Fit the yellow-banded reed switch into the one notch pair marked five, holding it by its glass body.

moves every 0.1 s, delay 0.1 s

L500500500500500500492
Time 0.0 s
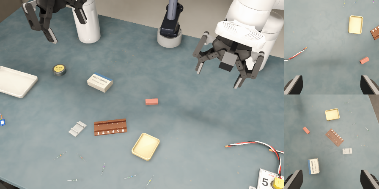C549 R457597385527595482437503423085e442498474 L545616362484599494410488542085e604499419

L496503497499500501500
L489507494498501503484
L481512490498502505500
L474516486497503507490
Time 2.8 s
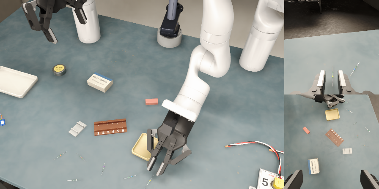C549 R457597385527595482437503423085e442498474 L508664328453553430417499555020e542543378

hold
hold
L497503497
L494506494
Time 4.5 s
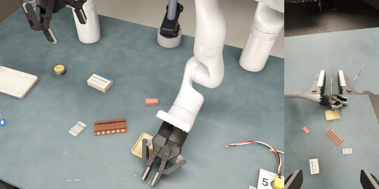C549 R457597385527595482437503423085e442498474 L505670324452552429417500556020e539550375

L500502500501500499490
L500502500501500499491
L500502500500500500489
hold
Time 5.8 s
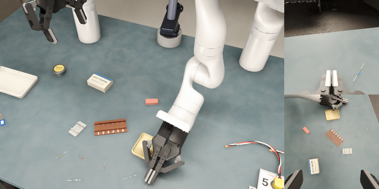C549 R457597385527595482437503423085e442498474 L505669325453553430417500556001e539548376

L490486518500493500500
L488489523500491499500e476487543
L489492523500491499500e476491545
L488493523500491500500
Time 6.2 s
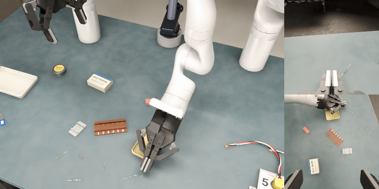C549 R457597384527595482437503423085e442498474 L501665332459553426412500548001e532543391

L488494524500490500500
L487495526500491499500
L487496527499491499500
L487497526499491500500
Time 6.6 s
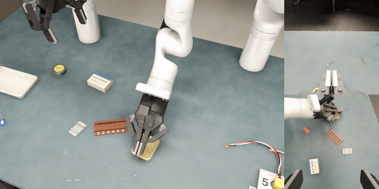C549 R457597385527595482437503423085e442498474 L496662343469553421407500536001e525541408

L486499526500491500500e490502527
L486499526500491500500e493503514
L485499529500491500500e494507505
L484500532500490500500e492512499
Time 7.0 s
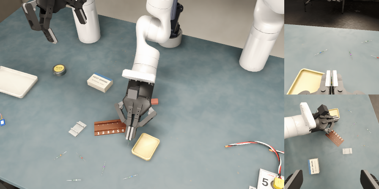C549 R457597385527595482437503423085e442498474 L490661355480553417403499523001e521542415

L484502532500488499500e488517499
L485503530500487499500e485520508
L487504528500487500500e484520515
L489505524500488500500
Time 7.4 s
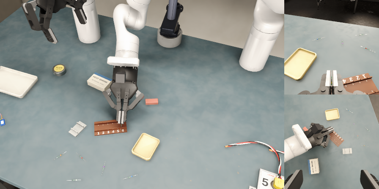C549 R457597385527595482437503423085e442498474 L483662369495553416400500506001e516550418

L492506517500490500500
L495506510500493500500
L497504505500495499500
L499502501
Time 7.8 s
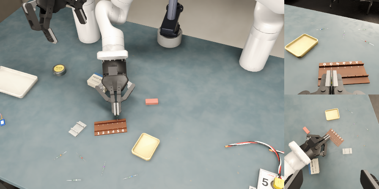C549 R457597385527595482437503423085e442498474 L480664376507553416400500492001e512556422

hold
hold
hold
hold
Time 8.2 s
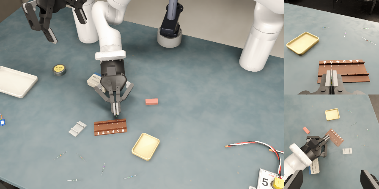C549 R457597385527595482437503423085e442498474 L480665376508553416400501491001e512557422

L501500495
L501501491
L501501487
L501502488
L501502489
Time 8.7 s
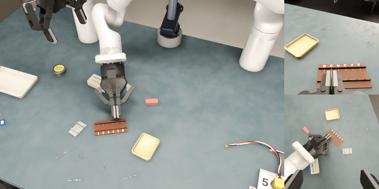C549 R457597385527595482437503423085e442498474 L480665372508553416400501490001e512557419

L501503492500500501500
L501502495
L501502498
hold
